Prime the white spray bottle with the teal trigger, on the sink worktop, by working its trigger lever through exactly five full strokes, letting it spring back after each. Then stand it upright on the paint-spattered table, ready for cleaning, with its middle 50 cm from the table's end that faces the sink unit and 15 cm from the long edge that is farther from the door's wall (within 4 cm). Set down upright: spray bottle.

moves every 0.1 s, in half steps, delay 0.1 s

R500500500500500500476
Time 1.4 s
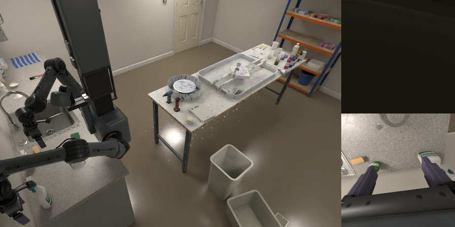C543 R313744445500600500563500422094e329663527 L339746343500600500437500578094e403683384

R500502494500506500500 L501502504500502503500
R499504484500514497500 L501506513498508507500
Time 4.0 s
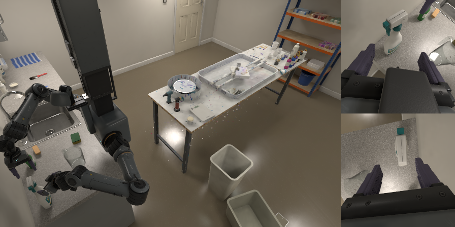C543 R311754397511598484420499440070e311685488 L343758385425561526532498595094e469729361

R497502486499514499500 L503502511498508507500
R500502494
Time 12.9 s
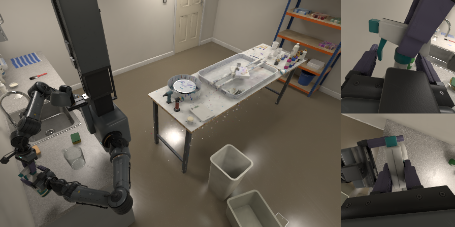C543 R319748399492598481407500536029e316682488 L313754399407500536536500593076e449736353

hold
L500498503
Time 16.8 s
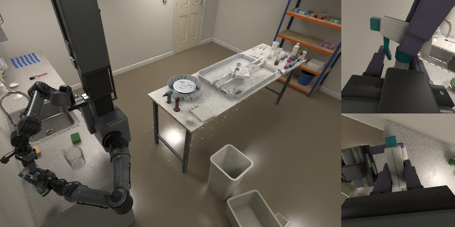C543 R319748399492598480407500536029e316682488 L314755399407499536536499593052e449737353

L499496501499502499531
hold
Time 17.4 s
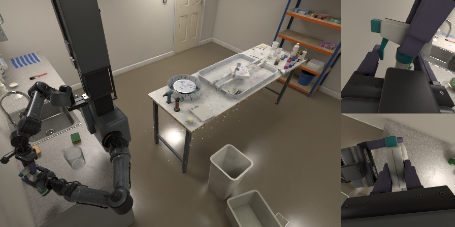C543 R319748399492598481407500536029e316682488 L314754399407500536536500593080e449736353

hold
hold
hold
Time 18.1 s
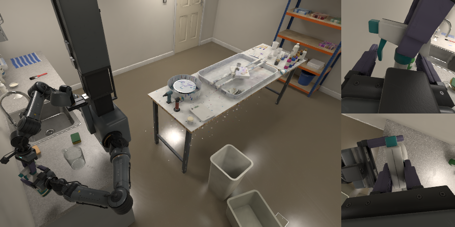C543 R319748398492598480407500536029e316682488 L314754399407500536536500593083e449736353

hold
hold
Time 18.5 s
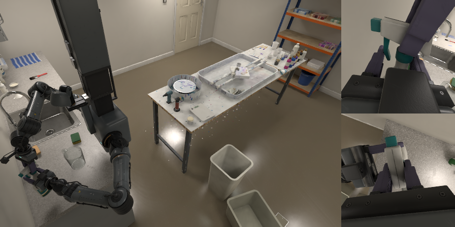C543 R319747399492598480407500537029e316682488 L314755399407500536536499593053e450736353

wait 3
L499498501499502501530
hold
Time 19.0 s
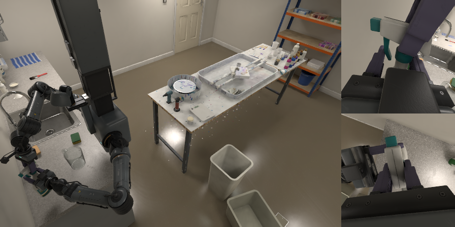C543 R319748399492598480407500536029e316682488 L314755399407500536536499593052e450736353

hold
hold
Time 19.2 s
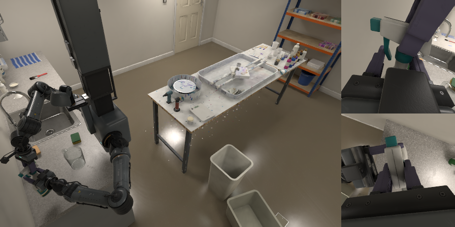C543 R319748399492598481407500537029e316682488 L313755398407500536536499593060e450737353

hold
hold
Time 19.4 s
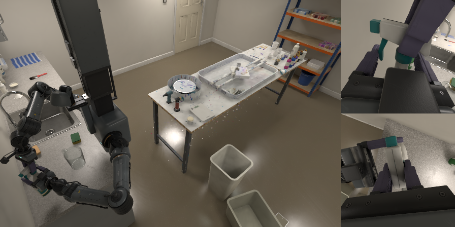C543 R319748398492598480407500536029e316682488 L314754399407500536536500593082e449736353

hold
hold
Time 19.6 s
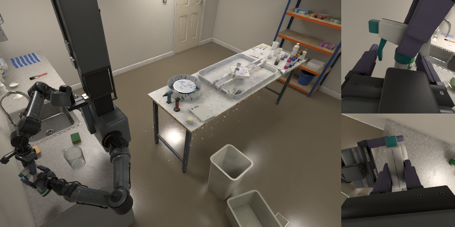C543 R319748398492598480407500536029e316682488 L314754399407500537537500593082e449736353

hold
L521500490500500500511
L547500480499500499500
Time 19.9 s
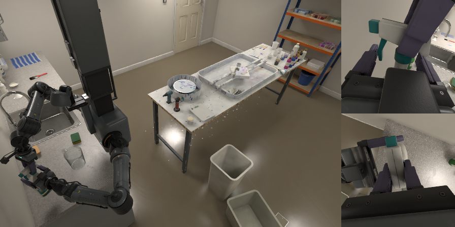C543 R319748398492598480407500536029e316682488 L315754398407499537537500593082e452737354

L570498472496500490500
L577496470493500481500
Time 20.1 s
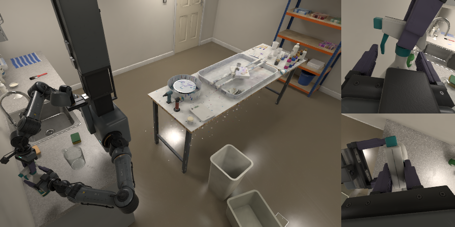C543 R319748398492598480407500536029e316682488 L321755396407501536536500593083e456738355

L566492473491500476500
L551492478488500470500
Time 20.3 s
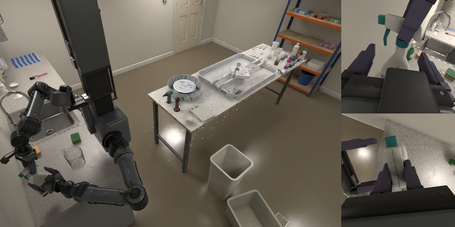C543 R319748398492598480407500536029e316682488 L329754393407510536536500593093e467740359

L544492482488500467500
L541492482488500467500
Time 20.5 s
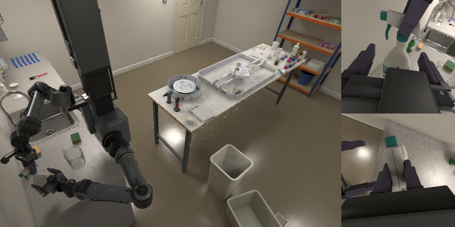C543 R319748399492598480407500536029e316682488 L335753391409522535536500593093e473741362

L537492484488500467500
L533492485488500470500
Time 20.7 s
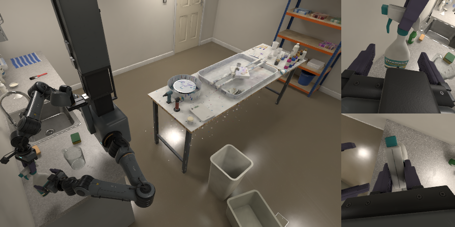C543 R319748399492598480407500536029e316682488 L339752389412534534536500593093e476741364

L527492488491500476500
L520494492495500483500
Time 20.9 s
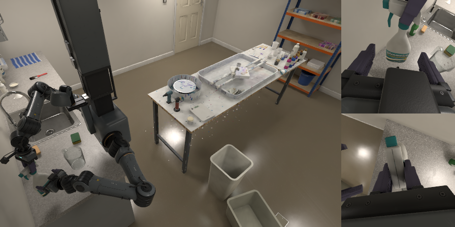C543 R319748398492598480407500536029e316682488 L343751387416544532536500593093e475739364

L509496494496500490500
hold
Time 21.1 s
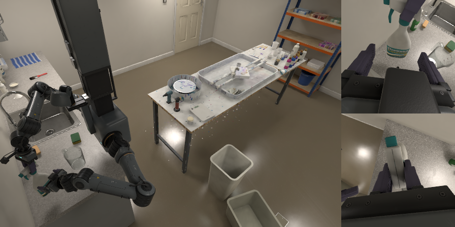C543 R319748398492598480407500536029e316682488 L345751387419549531536500593093e475738364

hold
hold
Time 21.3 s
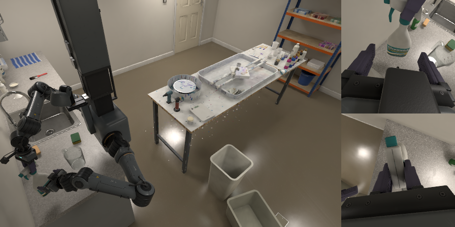C543 R319748398492598480407500536029e316682488 L345751386419550531536500593093e474737363

L500500500
B498501502
B496504507
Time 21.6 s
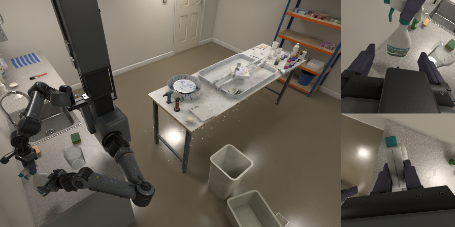C543 R319748398492598480407500536029e316682488 L345751387419550531536500593093e474737363

B493507512
B489510517
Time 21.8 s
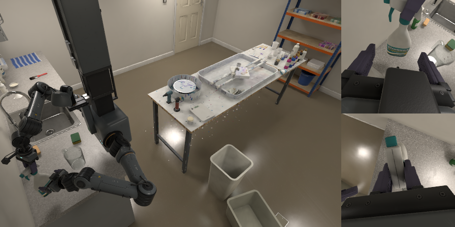C543 R321748397492598480406500535029e317682487 L348751386419550530535500594093e476737364

B485512522
B483515527
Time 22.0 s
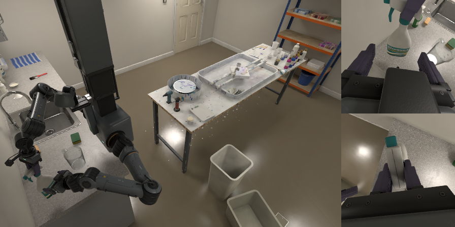C543 R328748395493598480405500532029e320682485 L354751384418550528532500595093e483737366

B480517531
B477519536
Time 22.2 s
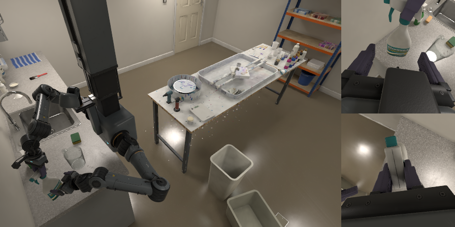C543 R338748392494598480404500528029e325682481 L364751382417550524528500596093e493737369

B474522541
B471524545
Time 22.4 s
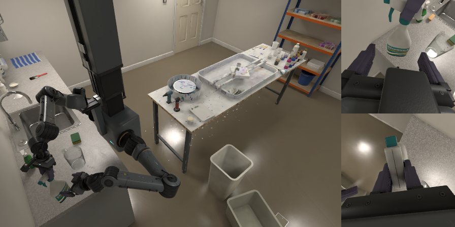C543 R350748388495598479402500522029e333682477 L378751380416550519522500598093e506737374

B468526548
B465528552
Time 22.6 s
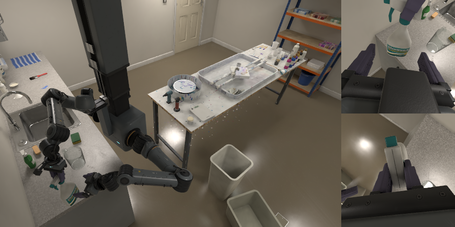C543 R367748384496598479401500515029e342682472 L395751378415550513515500599093e522737381

B463530557
B461532561
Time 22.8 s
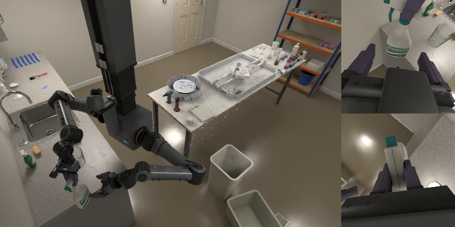C543 R386748382498598479400500507029e353682468 L414751378414550506507500600093e540737391

B458533564
B455535567
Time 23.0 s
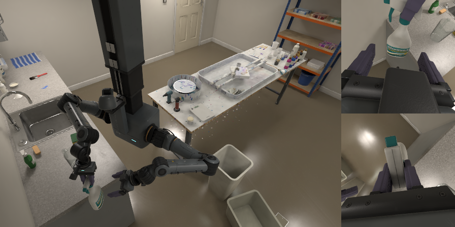C543 R408748381500598479400500497029e367682463 L436751380414550497497500600093e560737405

B454537570
B452538572
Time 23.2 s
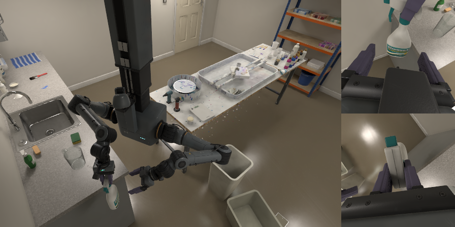C543 R439748383503598479401500484029e391682459 L467751386415550486484500599093e590737432

B450539574
B449540577
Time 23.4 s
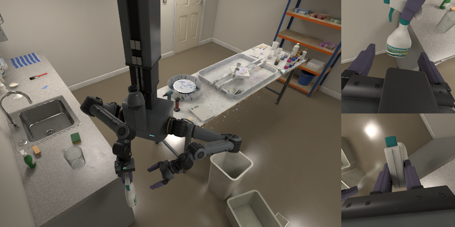C543 R458747386505598479403500476029e399682458 L486750392416550479475500597093e600737442

B447540579
B446541581
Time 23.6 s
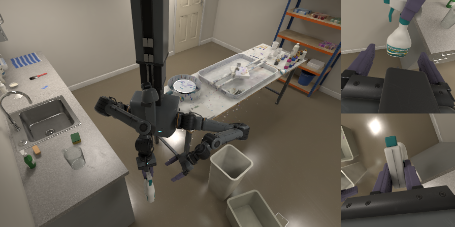C543 R485748395507598480407500464029e418682458 L512751403419550469464500593093e619737467

B445542582
B445543583
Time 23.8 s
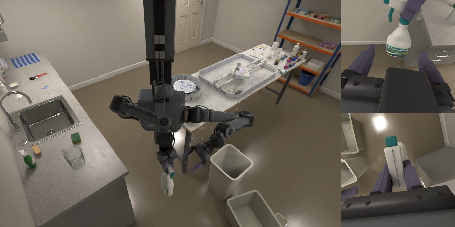C543 R511748406510598481412500452029e437682461 L537751418424550459452500588093e635737494

B444543584
B443543585
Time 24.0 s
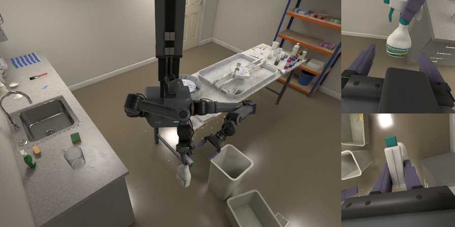C543 R537748421512598483419500441029e456682466 L561751437430550449441500581093e648737525

B443543585
B444544585
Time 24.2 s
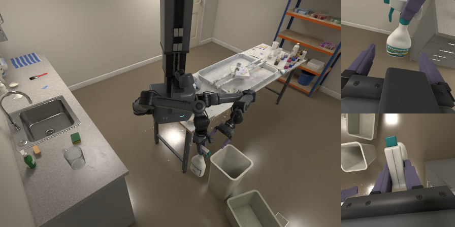C543 R561748440514598484427500431029e474682474 L583751459437550441431500573093e657737558

B444544585
B444543584
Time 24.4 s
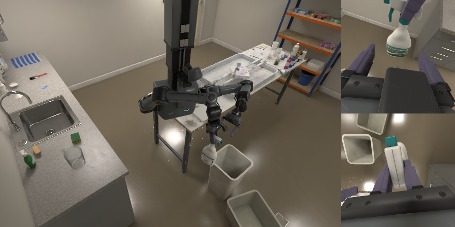C543 R582748462516598486437500422029e492682484 L601751483446550433422500563093e662737591

B444542582
B445542581
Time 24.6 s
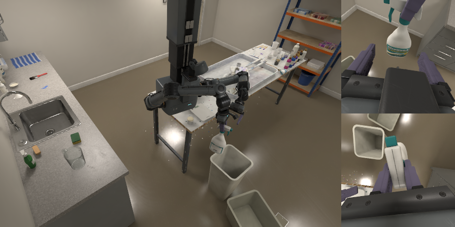C543 R600748486518598489448500415029e508682496 L616751510455550426415500552093e663737625

B447541580
B448540579
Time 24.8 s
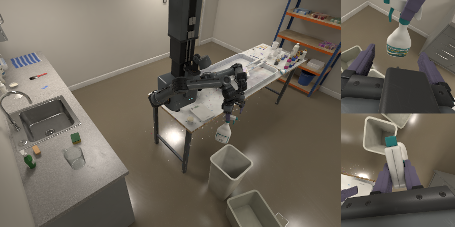C543 R614748512519598491459500409029e521682510 L627751537464550421409500541093e659737657

B450540577
B451539574
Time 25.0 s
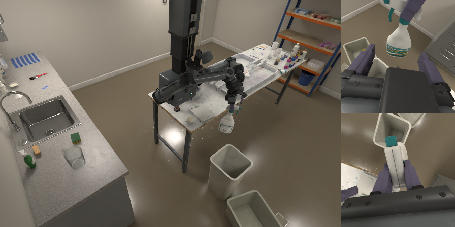C543 R624748537520598493470500405029e533682525 L634751564474550417405500530093e651737688

B453537571
B454536569
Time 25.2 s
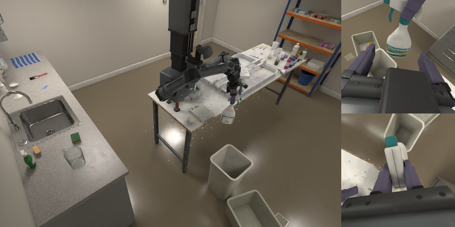C543 R631748563521598496481500402029e542682540 L638751591484550415402500519093e641737716

B457534566
B459533562
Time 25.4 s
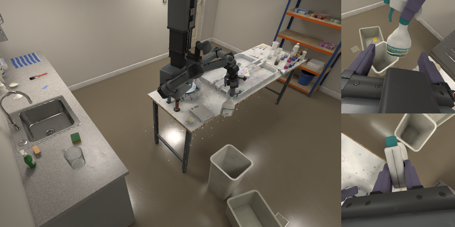C543 R635748587521598498492500400029e549682555 L639751615493550414400500508093e628737740

B461531559
B464529556
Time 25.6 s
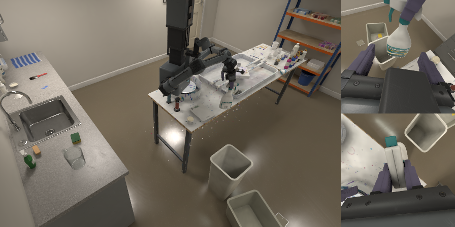C543 R636748609521598500501500400029e553682569 L638751637501550414400500499093e614737761

B467527551
B469526547
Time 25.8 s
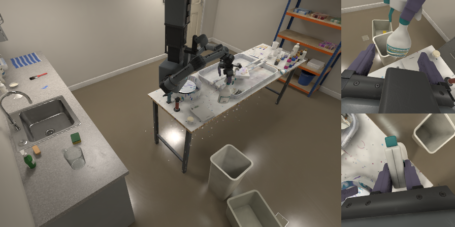C543 R635748628521598502510500400029e556682582 L634751657508550414400500490093e600737779

B472524543
B475521539
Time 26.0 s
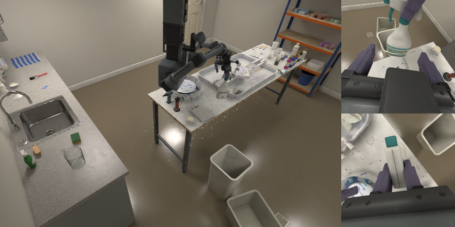C543 R634748644521598503517500401029e558682593 L631751673515550415401500483093e587737793

B478518534
B481516530
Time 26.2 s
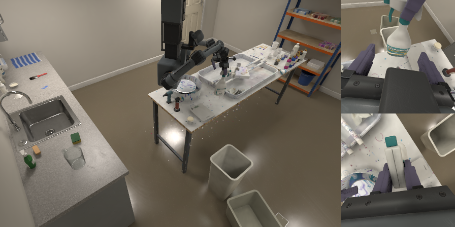C543 R631748658521598505522500403029e559682603 L627751686519550416403500478093e576737804

B484514525
B487511520
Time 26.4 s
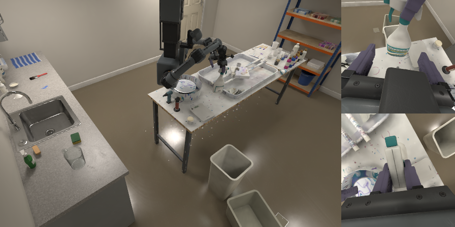C543 R629748667520598506527500404029e559682610 L623751695523550417404500473093e566737811

B491508515
B494506510
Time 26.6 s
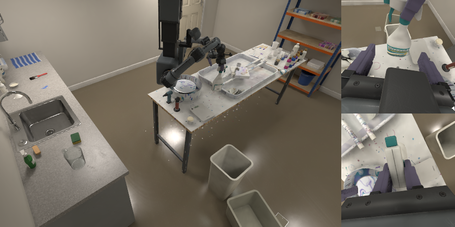C543 R627748674520598506529500404029e559682615 L620751702525550417404500471093e560737817

B497503506
hold
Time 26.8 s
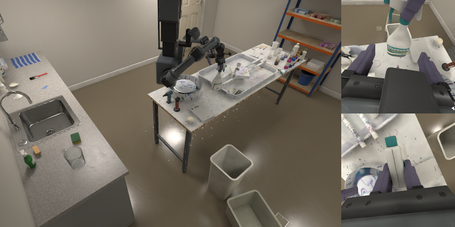C543 R626748677520598506531500405029e559682617 L619751704527550418405500469093e556737819

hold
hold
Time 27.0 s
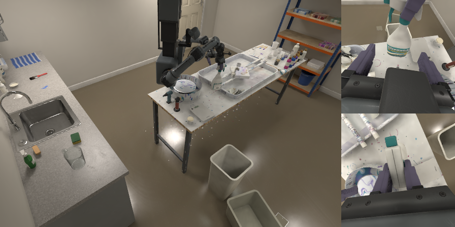C543 R626748677520598506531500405029e559682618 L619751704527550418405500469093e556737820

hold
hold
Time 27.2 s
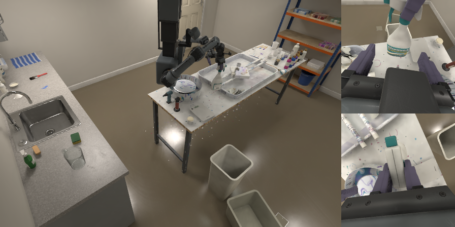C543 R627748677520598506531500405029e559682618 L619751704527550418405500469093e556737819

R504518496
R507542490
